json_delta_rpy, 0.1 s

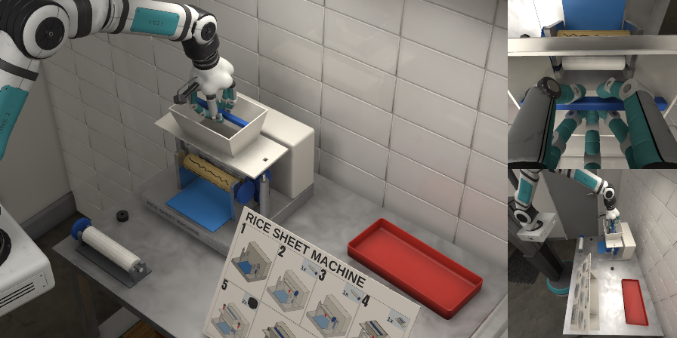R 707 95 295, 22 3 -98, 67 72 17, 11, tips 0 -28 146, 24 -11 146, 6 6 147, -2 3 145, -8 -4 148. Base. Camera -195 -1189 1438, 47 60 -65, 78 -63 -3

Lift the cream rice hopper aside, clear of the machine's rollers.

{"arm": {"position": {"x": 2.5, "y": 0.7, "z": 10.8}, "rotation": {"roll": -1.0, "pitch": 0.6, "yaw": -0.5}, "grip": 0.12, "index": {"index_x": 0.4, "index_y": 1.5, "index_z": 0.1}}}
